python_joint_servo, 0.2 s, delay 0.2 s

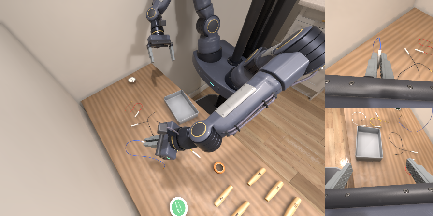R joints 8 12 5 118 45 47 47, 420 -90 198, 21 77 -60, 95 -4 30, 110. L joints 22 36 7 75 38 40 93, 672 284 190, 64 -51 -58, -62 -78 0, 6. Torso joints 516. Camera 675 501 701, -19 -53 -83, -89 45 -8
right.servo_j([0.135, 0.215, 0.085, 2.057, 0.786, 0.820, 0.829])
right.gripper.move(0.110)
left.servo_j([0.387, 0.630, 0.130, 1.303, 0.656, 0.699, 1.627])
left.gripper.move(0.006)
torso.move(0.516)

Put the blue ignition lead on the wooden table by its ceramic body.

left.servo_j([0.484, 0.732, 0.241, 1.461, 0.836, 0.250, 1.498])
left.gripper.move(0.000)
